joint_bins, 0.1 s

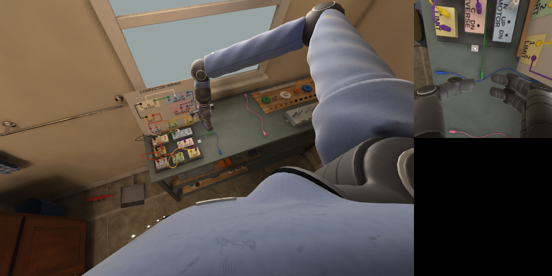R joints 88 39 -113 112 -71 -12 160, 651 -204 987, 1 -5 -100, 100 4 0, 28, tips 0 -26 158, 15 24 160, -15 24 160. Torso joints 932. Base. Head -19 58. Camera 123 -27 1732, 49 -17 -85, -33 -94 0

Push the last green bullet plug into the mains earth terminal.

123 127 126 124 132 124 125 46 128 128 128 128 128 128 128 128 128 128 128 128 128 128 128
